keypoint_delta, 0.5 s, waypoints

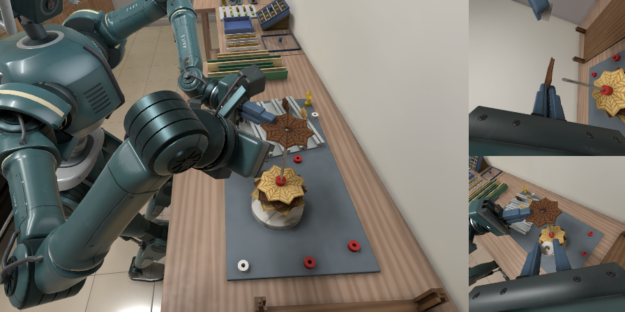R 22 304 299, 43 70 57, 80 -1 -60, 23. L 60 349 423, 80 8 -59, -9 100 0, 4. Base. Camera 635, -3 73 68, 100 4 0

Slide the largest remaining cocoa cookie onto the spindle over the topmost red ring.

R500500501504500496497500501 L503530486496488492492479492 B500500500
